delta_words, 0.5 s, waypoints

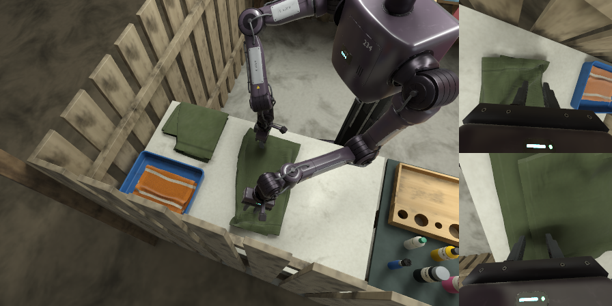R 52 1176 650, -3 100 -8, -37 -8 -93, 42. L -19 1065 296, -33 94 -11, -93 -30 21, 30. Base. Camera 1211, -8 89 45, 100 9 0

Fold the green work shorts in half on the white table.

R down 13 near 1 tipaway 0 L right 0
